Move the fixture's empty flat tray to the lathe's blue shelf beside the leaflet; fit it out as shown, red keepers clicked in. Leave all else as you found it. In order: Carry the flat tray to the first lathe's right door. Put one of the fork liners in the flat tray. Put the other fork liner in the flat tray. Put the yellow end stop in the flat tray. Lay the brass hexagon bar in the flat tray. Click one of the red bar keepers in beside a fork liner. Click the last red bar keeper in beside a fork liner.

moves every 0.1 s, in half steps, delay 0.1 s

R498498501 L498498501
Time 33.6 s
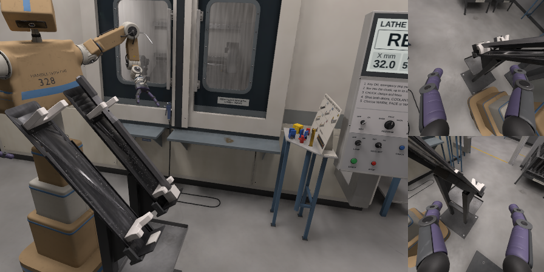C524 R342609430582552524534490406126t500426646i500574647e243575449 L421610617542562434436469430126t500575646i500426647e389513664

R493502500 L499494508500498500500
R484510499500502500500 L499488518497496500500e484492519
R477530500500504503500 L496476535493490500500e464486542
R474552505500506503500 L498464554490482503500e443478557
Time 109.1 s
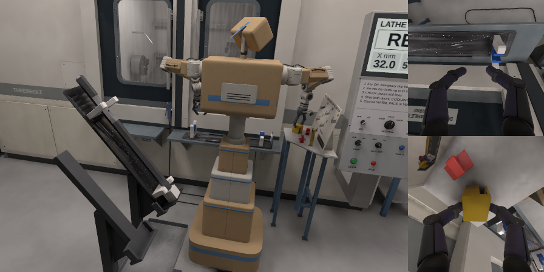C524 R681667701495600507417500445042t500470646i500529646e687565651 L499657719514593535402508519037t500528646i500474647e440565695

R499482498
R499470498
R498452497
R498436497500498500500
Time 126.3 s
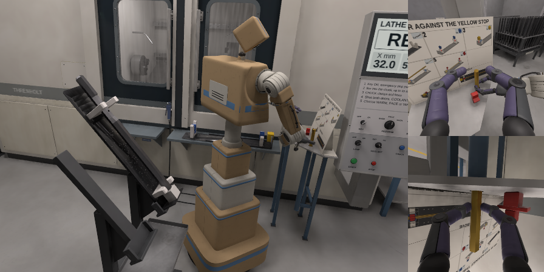C524 R685673643580537548448501586013t500485645i500514646e620625558 L660626662580517442441500419036t500527646i500474647e553601724

R500428500503490498500
R499404498502486499500e549472451 L498496497
R498378497502484499500e557462445
R500364497502482499500 L499496498
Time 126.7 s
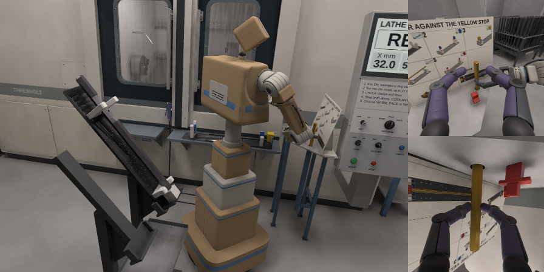C524 R685659643576537554442500581013t500485645i500514646e626622550 L661626662580517442441500419036t500527646i500474647e553601724

R500360497502480499500 L502496499
R499366498502480499500
R502362499503478498500
R500362500503478498500e547440470 L500496500
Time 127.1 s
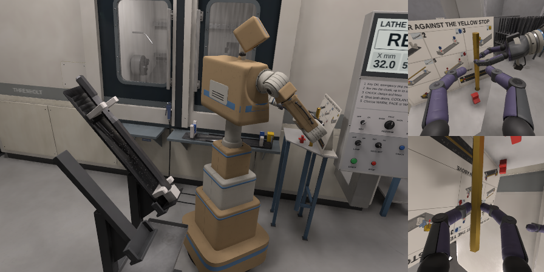C524 R685633643567537564431500572013t500485645i500514646e636613539 L661626662579517442441500419036t500527646i500474647e554601724

R500364500502480499500e550434480 L503498498
R502364499502480499500e550428497 L510498490
R503362498502480499500e551420505 L520502483
R502366493500480500500e548414511 L534504475
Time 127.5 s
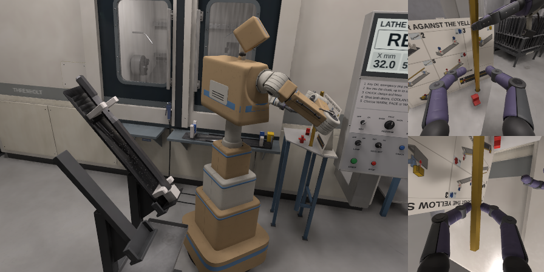C524 R685607643557536574421501561013t500485645i500514646e646600534 L664626660579517442441500419036t500527646i500474647e555601723

R502364496501480502500e545408514 L545506467
R502362496501482502500e539408516 L552508459
R502362496502482499500e528412517 L553510458
R500358497502480499500e522412516 L557510455
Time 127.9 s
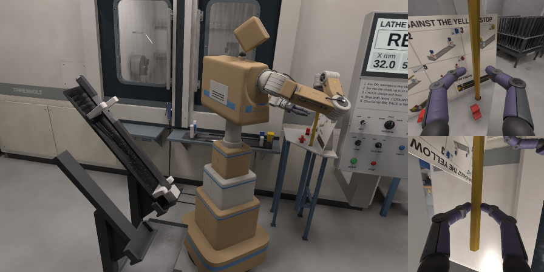C524 R685581643546536581413500549013t500485645i500514646e654582536 L674629653579517441441499420036t500527646i500474647e564602714

R500368497500482500500 L553508458
R499376498503484500500 L548508461
R494396499502486499500 L539506468
R494420499502490499500 L526502478
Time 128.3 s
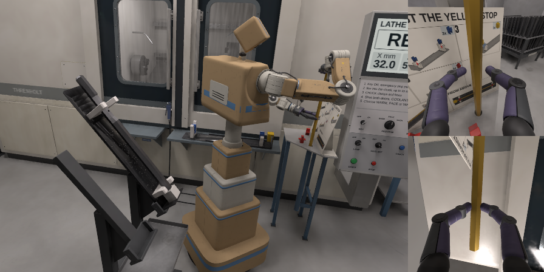C524 R686557642534536587407500537013t500485645i500514646e658565540 L686631644579517441440499420036t500527646i500474647e576600699

R496446498502494499500 L513500488
R496470501 L504498495
hold
R494490499500500500500
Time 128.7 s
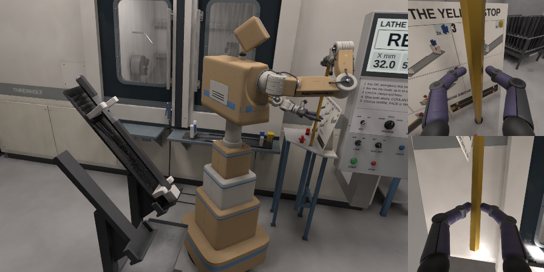C524 R686549642531536588406500533013t500485645i500514646e658558542 L690632641579517442441500419036t500527646i500474647e580598690

hold
hold
hold
hold
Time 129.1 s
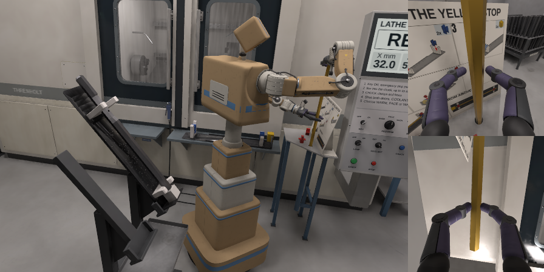C524 R686549642531536588406500533013t500485645i500514646e658558542 L690632641579517442441500419036t500527646i500474647e580598690

L491494502
R493490500 L488492501
R491488502 L490494503
L491494502
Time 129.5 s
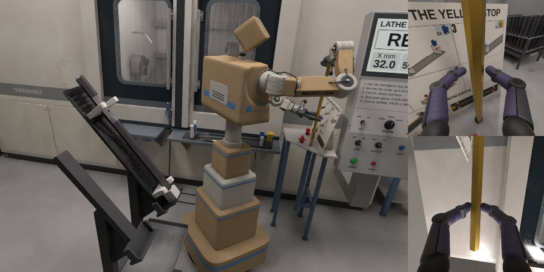C524 R686549642531536588406500533013t500485645i500514646e658558542 L690632641580517442441500419036t500527646i500474647e580599691

hold
hold
R494486499 Lt500494500i500506500
R494482499502498499500
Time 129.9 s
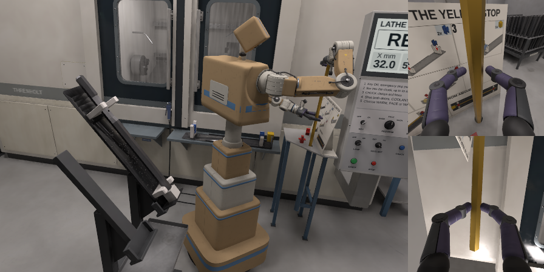C524 R686549643531536588406500533013t500485645i500514646e658557542 L689632641580517442441500419036t500526646i500474647e579599692

R494474499 Lt500494500
R494466499502498499500 Lt500494500i500506500
R494458499502496499500e498474504 Lt500494500i500506500
R494456499500494500500e496468498 Lt500494500i500506500
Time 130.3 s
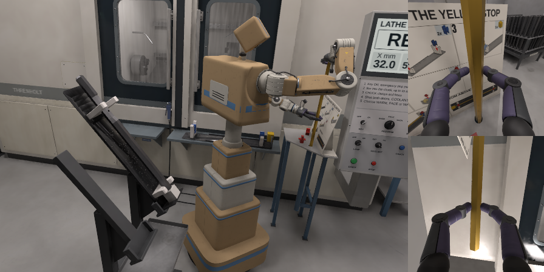C524 R686545643529536589405500531013t500485645i500514646e658555543 L689632641580517442441500419020t500518646i500481647e579599692

R494454499e496468501 Lt500494500i500506500
R494452499502496499500e496472508 L493494500t500494500i500506500
R493448498e494468509 L491484504502500499500t500494500i500506500
R495440496504500502500e491464502 L487472510503500500500t500494500i500506500
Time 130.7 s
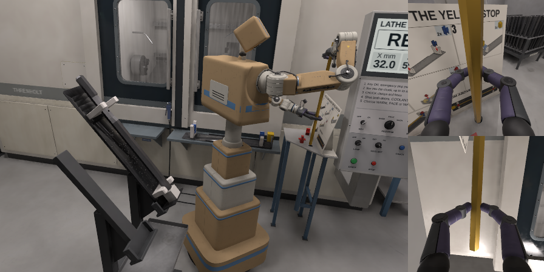C524 R686537643526536590404500528013t500485645i500514646e657549543 L689632641580517442441500419005t500510646i500488647e579599692

R493438490508506504500e490464490 L479460518506500501500i500506500
R492442483513512508500 L470456530510500503500t500498499i500502499
R491458474518520511500 L457460542515500504500t500492496i500512494
R490476467524524515500 L448468554519502506500t500483490i500524485e473466575
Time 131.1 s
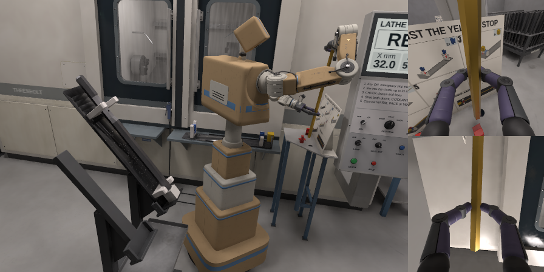C524 R685527640530531590406494533013t500485645i500514646e656542542 L685624646579522443441503419000t500507647i500492647e577597702

R492498463527528520500 L444480559522502506500t500476484i500534476e471460574
R493514460527532522500 L444488559523502508500t500477486i500533478e471462564
R494530462522532523500 L447502552520504507500
R492540463521532524500 L453508550519502506500
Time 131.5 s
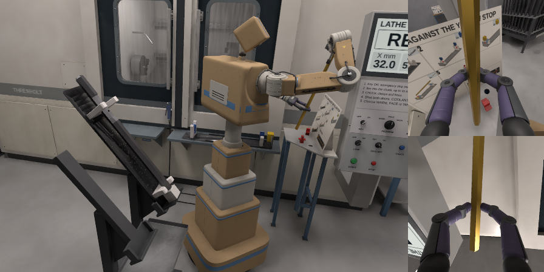C524 R685529632546520587418473550013t500485645i500514646e656549534 L674622658578534447440514421000t500503644i500495645e569590718

R494554465519532526500e498526477 L456518545519502506500
R495560466516534528500e494502475 L459522543519504506500
R495564466514534529500e493486480 L460522540519504506500
R495564464514534532500e492474486 L460518537518502504500
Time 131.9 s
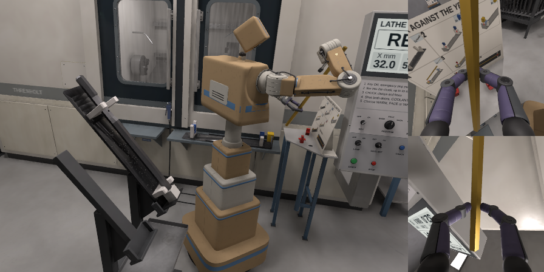C524 R685542625562519576439451562013t500485645i500514646e655553528 L666627667575545451438522425000t500504644i500495645e563587725

R495564464512532533500e494470495 L461514534516502505500
R496562465511530534500e493462500 L464508532516502505500
R498562464509530536500e492458503 L466504531518504504500
R500562463509530536500e494464505 L468502527518504504500t500478486
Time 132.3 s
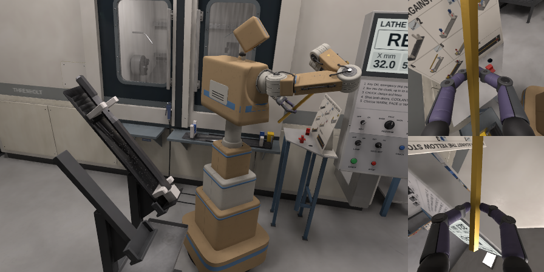C524 R685557618571528564467433566012t500484645i500512645e653547526 L658632674573553456436529429000t500504645i500494646e558585730

R498564464510528537500t500525487i500469481e494474505 L469500526518504507500
R496570465509526538500e494480502 L468502527519502508500
R491578472507524540500e497484502 L464508529519502508500
R486588478506522538500e498484507 L460516530518504511500
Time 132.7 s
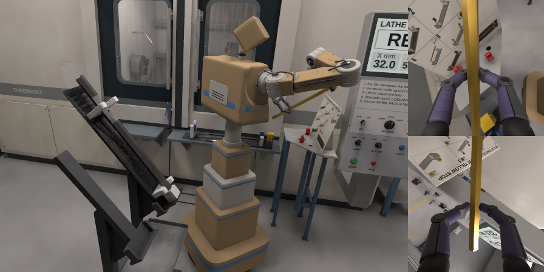C524 R685573611573543554499423563012t500483646i500512645e652541526 L652634679569562462433535435000t500504645i500494646e556581733

R479596488506518535500e500490507 L456524535518504514500
R476602491508516534500t500526487i500470483e506510511 L455530536519502516500
R475608494509514536500e512534509 L455532536519502516500
R475610494508512537500e516558501 L455532533519502516500
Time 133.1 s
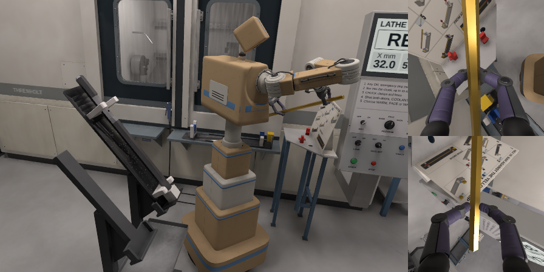C524 R680594610566557549526422556012t500483646i500512645e652540527 L643641686561573470427536442000t500504644i500495646e554578735

R474610492506510535500e514572492 L457530529519502516500
R474608492506508535500e507576480 L459528526519502516500
R474612492508508537500e500570473 L462526523522500516500
R476610491508506537500 L464524519522500516500i500532478
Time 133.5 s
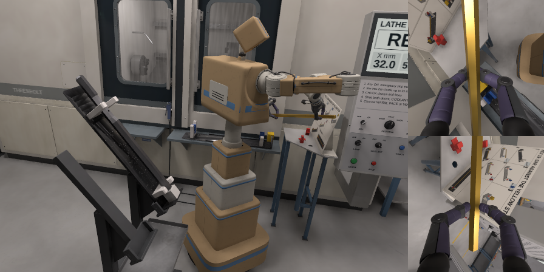C524 R675619610553570549550428548012t500483646i500512645e654553526 L634650692551583480422535448000t500504644i500495646e553576736

R476610491508504537500t500527486 L465526514519500516500
R476610491506504535500 L466520511518500517500
R478598494507502532500 L470516510516500515500
R480586493504500529500 L474512509517500512500
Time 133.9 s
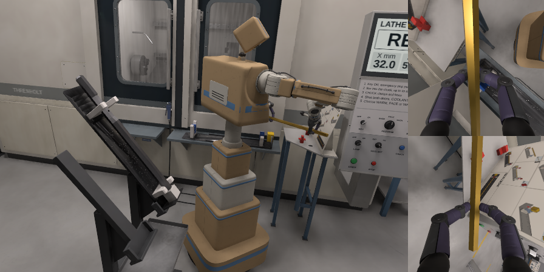C524 R670643609536578551569441542012t500483646i500512645e653567521 L627657695541591492418533453000t500503644i500495645e557576734

R485558494503500520500 L481508504512500509500
R490536493502500513500 L487502502506500505500
R494516495e500504503
Re502496506 L494492502501500502500
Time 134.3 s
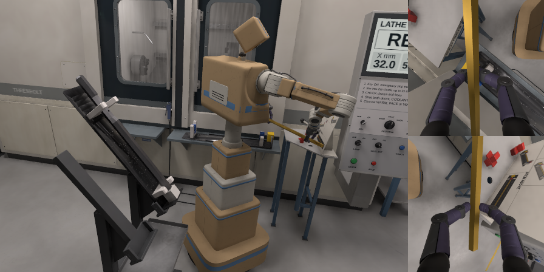C524 R668655609525580554577449540012t500483646i500512645e651575520 L624660696535594498416531455000t500504644i500495646e561576732

hold
hold
hold
B500500505
B501500514
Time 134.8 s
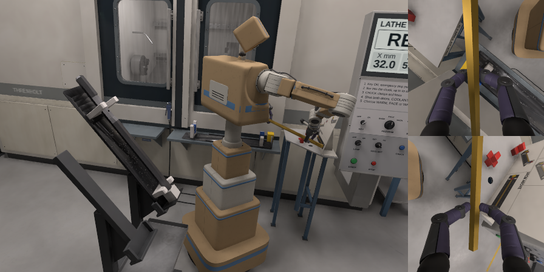C524 R668655609525580554577449540012t500483646i500512645e651574520 L624660696535594499416531456000t500504644i500495646e561576731

B502501525
B504501536
B504501546
B505502555
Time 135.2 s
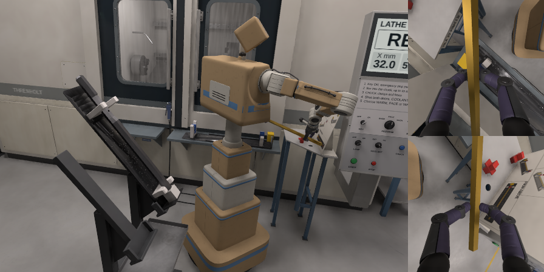C524 R668655618521580555574449545012t500483646i500512645e658574528 L618660701535594501419531450000t500504644i500495646e554576732

B506502561
B506502569
B506503574
Rt500527485i500471484 B507503579
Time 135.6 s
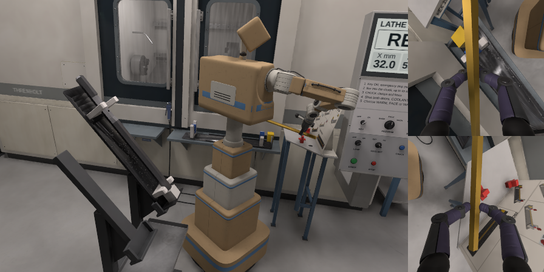C524 R666655641511580558565450557012t500483646i500512645e672574550 L602660714534594507429531436000t500504644i500495646e533576733

B507502581
R498498494 L496492501 B507502580
B507503579
B507503580
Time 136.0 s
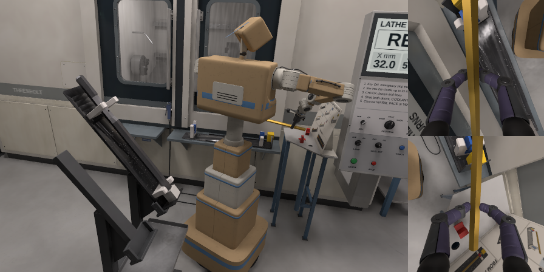C524 R657655670497580559550450571012t500483645i500512645e684574583 L578660727531594515446531422000t500504644i500495646e506576729

B507503576
B506502572
B505502563
B505502556
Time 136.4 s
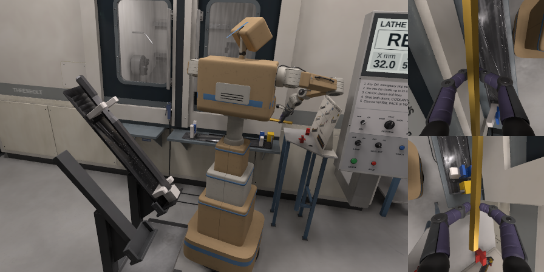C524 R642655696484580557532450580012t500483645i500512645e688575617 L552660733527594522465531411000t500504644i500495646e482576718

B504501548
B503501538
B503501528
B502501518
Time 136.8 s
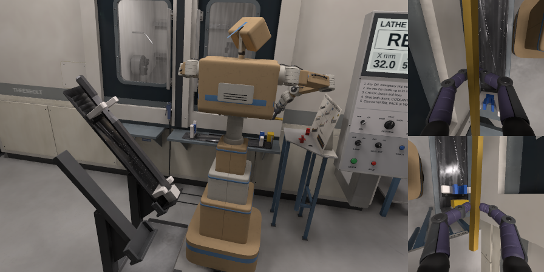C524 R629655710476580554520450584012t500483645i500512645e686575639 L535660733524594525479531407000t500504644i500495646e468576709

B501500508
hold
hold
hold
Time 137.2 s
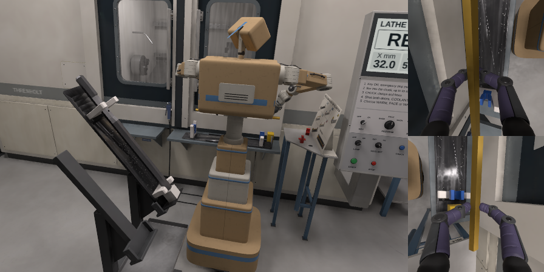C524 R626655713474580553517449585012t500483645i500512645e685575644 L531660733523594526482531407000t500504644i500495646e464576707

hold
hold
R486502498502500499500 L484506499
R471518502 L469522506
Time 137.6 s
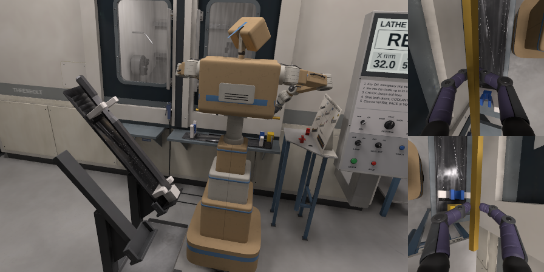C524 R626655713474580554517449584012t500483645i500512645e686575644 L531660733523594526482531407000t500504644i500495646e465576707

R453540507504500499500 L450540510
R441554511506498498500 L438550514
R434562512505498496500 L432558513
R436562511506500498500e441558541 L434558515
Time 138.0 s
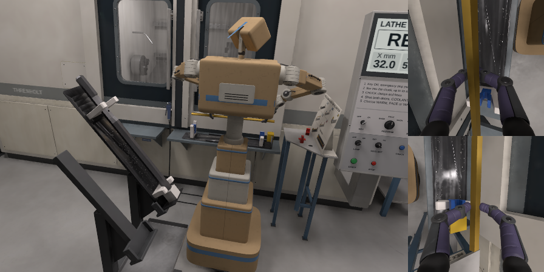C524 R616665716475579556517446583012t500484645i500513646e680582650 L521671736523594526482530406000t500504644i500495646e458580704

R449562505e446552531 L447556512
R464562502503498498500e453548520 L463556508
R483564498e462546509 L481558502
R501562494e470542500 L496554498
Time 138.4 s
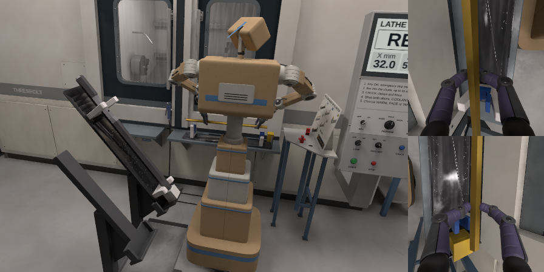C524 R606679719476578558517444581012t500484645i500513646e670593656 L511685738523594526482530406000t500504644i500495646e454587699

R508552494e476532498 L506544498
R508542491e480524500 L506536498
R506536491e481522502 L503530498
R507532492e483522500 L503526498
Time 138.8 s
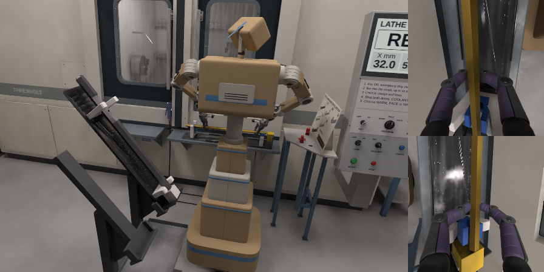C524 R607690719476577559517444581012t500484645i500513646e665600656 L512697738523594526482530406000t500504644i500495646e458593698

R510524493e487518500 L506518498
R514516492e492514499 L510510497
R514510492e494510499 L510502497
R514508492500498500500e497506500 L509502496
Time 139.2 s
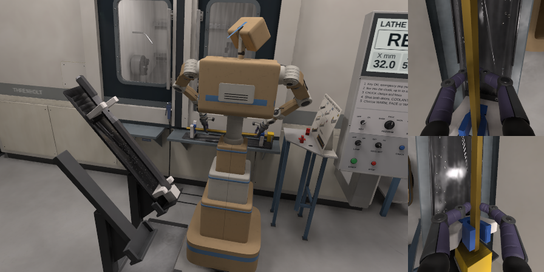C524 R608695718476577559517444581012t500484645i500513646e663603655 L513702738523594526482530406000t500504644i500495646e462597697

R510506493 L506502498
R510506493 L505504496
R510508493 L506508495
R511506494 L505510496
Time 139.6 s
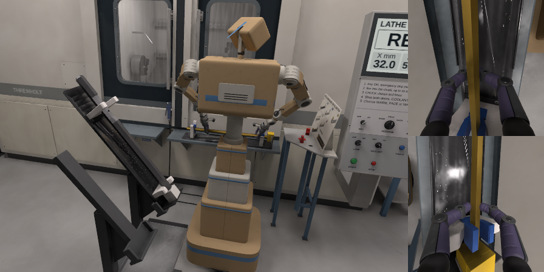C524 R609697718475577559517444581012t500484645i500513646e663604654 L514703738523594526482531407000t500504644i500494646e463599697

R512504493 L505510496i500533477
hold
L503500498
hold
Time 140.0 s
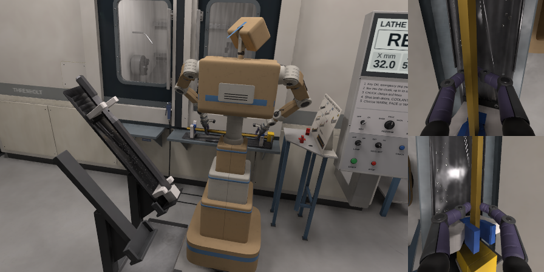C524 R609697718475577559517444581012t500484645i500513646e662604654 L515706738523594526482531407000t500504644i500494646e465600697

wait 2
Lt500484491i500526484
Lt500490495i500517491
L504496499t500497498i500507496
R514502492 Lt500501500i500501499
L504496499t500501500
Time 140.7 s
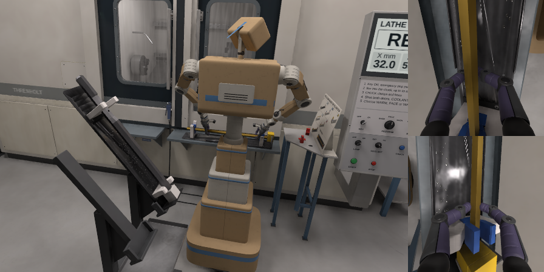C524 R609697718475577559517444581012t500484645i500513646e662604654 L516706738523594526482531407000t500505645i500493646e466601697

Lt500500499
Lt500500499i500502499
R509510496t500524488i500472486
Rt500511496i500487495 Lt500503500i500499499
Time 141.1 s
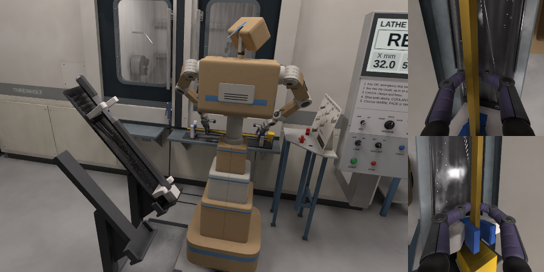C524 R609697718475577559517443581012t500484645i500513646e663604654 L516706738523594526482531407000t500507645i500492646e466601697

R509506496t500499500i500500501 Lt500512501i500489501
R509504496t500497500i500502500 L502494499t500520501i500480501
Rt500495500i500503500 Lt500519501i500481501
R503496490t500490500i500511499 L498488497t500511500
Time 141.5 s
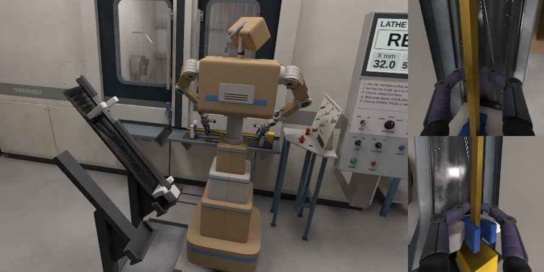C524 R611698718475577559517444581018t500481645i500516647e662604654 L516705738523594526482531407026t500522646i500480647e466601697

R502486486t500489501i500511500 L495480494i500495500
R504470479t500490501i500508500 L493466490e482476509
R506456475t500498500 L492450489t500499500
R517444472497500500500t500503500 L489436486
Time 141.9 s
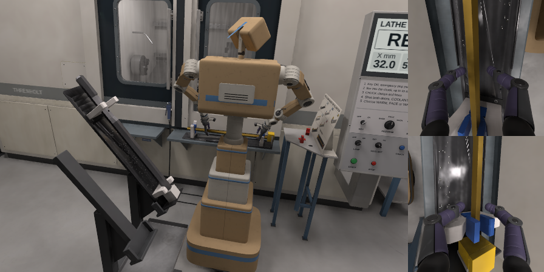C524 R611694715476577558516444581039t500470646i500526646e665602653 L515701737523594526482531407040t500529645i500472647e463598698

R527432472494502499500e546450491 L486424485i500501500
R545434474490504497500e548442487 L484424482
R566440475486506495500e548438481 L478426481
R586450475481508494500e544434482 L475434476
